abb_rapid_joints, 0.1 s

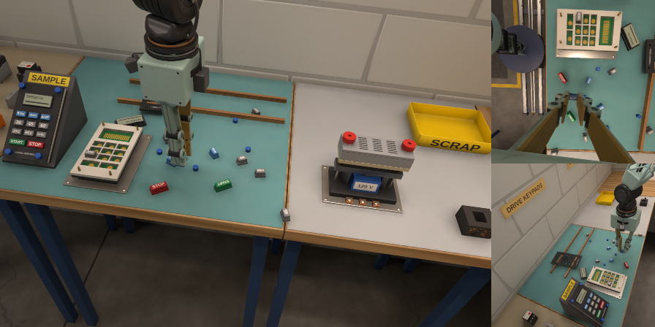R joints 27 29 126 -1 25 -110, 562 -271 96, 0 -1 -100, 99 -10 0, 21. Torso joints 146. Camera -35 -449 669, 71 5 -70, 13 -99 6
MoveAbsJ [26.7,29.1,125.8,-1.3,24.7,-109.7], vmax, fine, tool0;
g_MoveTo 21.1;
Set_torso [145.9];

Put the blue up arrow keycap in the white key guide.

MoveAbsJ [24.3,28.5,125.8,0.6,25.7,-91.4], vmax, fine, tool0;
g_MoveTo 15.5;
